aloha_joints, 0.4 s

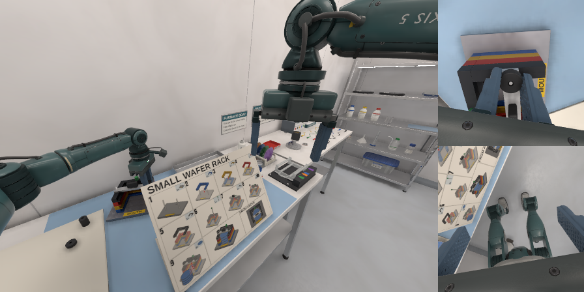R joints 133 20 -103 86 -50 96 -116, 413 -56 376, 0 0 -100, 0 -100 0, 110. L joints 87 56 -87 70 89 -89 -66, 535 419 112, 0 0 -100, -99 -17 0, 24. Torso joints 411. Base. Camera 119 19 521, 88 19 -44, 21 -98 0
[1.511, 0.977, -1.527, 1.228, 1.545, -1.554, -1.151, 0.22, 2.328, 0.347, -1.789, 1.507, -0.871, 1.683, -2.022, 1.00, 0.411, 0.000, 0.000, 0.000]

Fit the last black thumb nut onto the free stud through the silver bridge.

[1.511, 0.977, -1.527, 1.228, 1.545, -1.554, -1.159, 0.40, 2.328, 0.347, -1.789, 1.506, -0.871, 1.683, -2.022, 1.00, 0.411, 0.000, 0.000, 0.000]
